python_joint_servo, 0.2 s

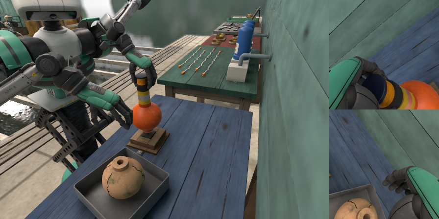R joints 60 57 -38 119 71 -79 15, 490 -168 1010, 1 1 -100, 82 57 1, 80, tips 15 -1 124, 21 95 126, 3 94 126, -12 95 121, -27 94 107. L joints 146 35 -122 130 82 -70 101, 426 76 1024, -1 1 -100, -99 -15 0, 44, tips 15 -18 124, 21 -77 125, 3 -76 125, -12 -69 121, -27 -72 109. Torso joints 236. Base. Camera 868 -473 1335, -45 72 -53, 86 51 -3
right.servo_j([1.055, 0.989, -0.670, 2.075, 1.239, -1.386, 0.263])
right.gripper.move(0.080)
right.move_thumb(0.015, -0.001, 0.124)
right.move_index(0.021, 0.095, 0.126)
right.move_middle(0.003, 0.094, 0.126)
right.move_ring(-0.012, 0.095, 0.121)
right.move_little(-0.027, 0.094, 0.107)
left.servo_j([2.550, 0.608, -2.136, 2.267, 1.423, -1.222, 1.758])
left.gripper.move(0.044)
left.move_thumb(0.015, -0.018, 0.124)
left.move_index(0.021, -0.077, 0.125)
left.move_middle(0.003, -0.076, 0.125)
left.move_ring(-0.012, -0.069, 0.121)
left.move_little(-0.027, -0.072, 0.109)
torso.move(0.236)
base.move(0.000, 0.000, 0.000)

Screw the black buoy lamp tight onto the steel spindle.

right.servo_j([1.054, 0.990, -0.670, 2.077, 1.239, -1.385, 0.263])
right.move_index(0.021, 0.094, 0.126)
right.move_middle(0.004, 0.094, 0.126)
right.move_ring(-0.012, 0.094, 0.122)
right.move_little(-0.028, 0.096, 0.107)
left.servo_j([2.527, 0.817, -2.162, 2.310, 1.394, -0.959, 1.207])
left.gripper.move(0.028)
left.move_thumb(0.015, -0.032, 0.122)
left.move_index(0.021, -0.068, 0.124)
left.move_middle(0.004, -0.070, 0.125)
